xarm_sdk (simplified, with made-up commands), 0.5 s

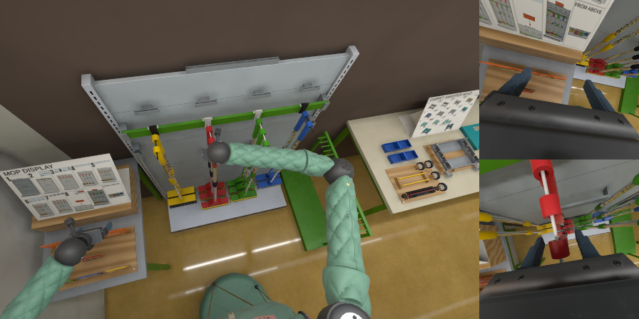R 801 -43 370, 42 -2 -90, -4 -100 0, 60. L 622 504 290, 51 -2 -86, -5 -100 0, 102. Base. Camera 339 67 1355, 37 -20 -91, -28 -95 9
right.set_servo_cartesian([801.1, -43.1, 369.7, 179.9, -25.2, -2.5])
right.set_gripper_position(462)
left.set_servo_cartesian([621.9, 504.1, 290.4, -179.9, -30.4, -2.8])
left.set_gripper_position(787)
base.move(0.0, 0.0, 0.0)

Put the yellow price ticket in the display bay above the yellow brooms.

right.set_servo_cartesian([772.1, -56.8, 422.9, 179.9, -26.1, -1.8])
left.set_servo_cartesian([622.0, 504.1, 290.4, -179.9, -30.5, -2.7])
left.set_gripper_position(792)
